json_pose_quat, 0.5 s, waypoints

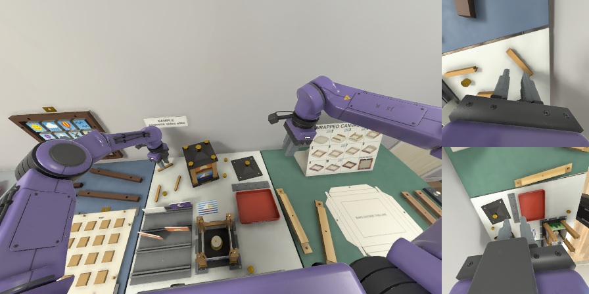R 449 -290 303, 0 0 -100, -100 3 0, 22. L 624 239 57, 0 0 -100, 91 -42 0, 27. Base. Camera 129 -9 701, 67 -8 -74, -11 -99 0
{"right": {"position": [0.449, -0.290, 0.303], "rotation": [0.002, -0.697, 0.717, -0.001], "gripper": 0.022}, "left": {"position": [0.624, 0.239, 0.057], "rotation": [0.001, 0.842, 0.539, -0.002], "gripper": 0.027}, "base": [0.000, 0.000, 0.000]}

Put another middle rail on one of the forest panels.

{"left": {"position": [0.639, 0.225, 0.061], "rotation": [0.001, 0.547, 0.837, -0.002]}}
